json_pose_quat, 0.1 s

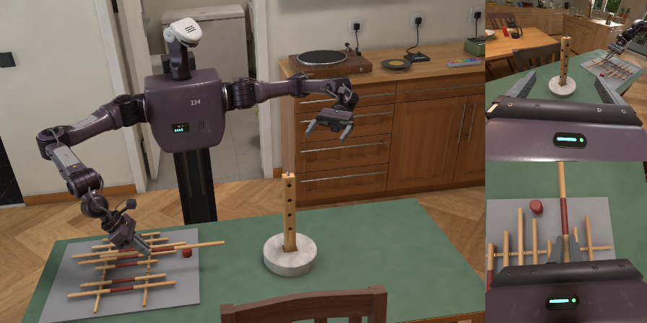R 582 -200 862, 15 58 -80, 99 -9 12, 10. L 430 427 1080, 70 -68 -23, -69 -72 0, 110. Base. Camera 1688 -64 1732, -87 14 -48, 20 98 -7
{"right": {"position": [0.582, -0.200, 0.862], "rotation": [0.166, -0.689, -0.652, -0.268], "gripper": 0.010}, "left": {"position": [0.430, 0.427, 1.080], "rotation": [0.233, 0.727, -0.292, 0.576], "gripper": 0.110}, "base": [0.000, 0.000, 0.000]}

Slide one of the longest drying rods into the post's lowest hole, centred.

{"right": {"position": [0.589, -0.140, 0.871], "rotation": [0.151, -0.684, -0.656, -0.281], "gripper": 0.000}}
